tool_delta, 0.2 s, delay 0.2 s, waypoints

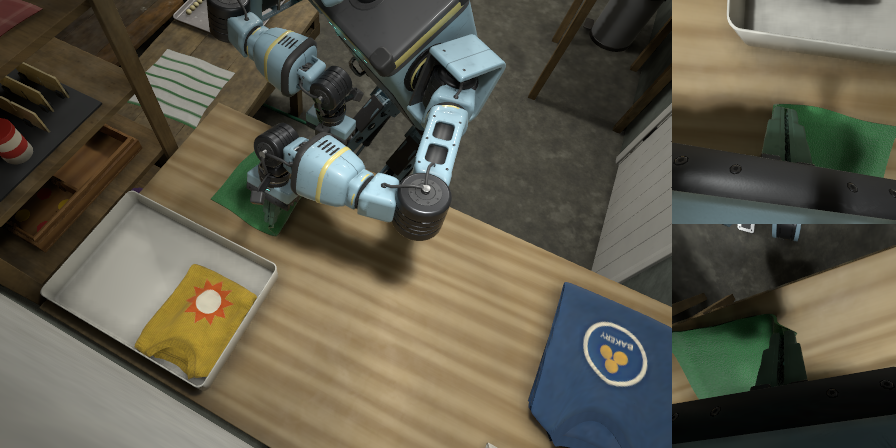R 26 910 690, 3 100 -1, 84 -3 -54, 3. L -112 908 486, -13 95 -28, -84 5 54, 2. Base. Camera 991, 4 89 46, 100 -4 0

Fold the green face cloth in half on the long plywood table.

R502460471493501500497 L508540470508499500498 B500500500
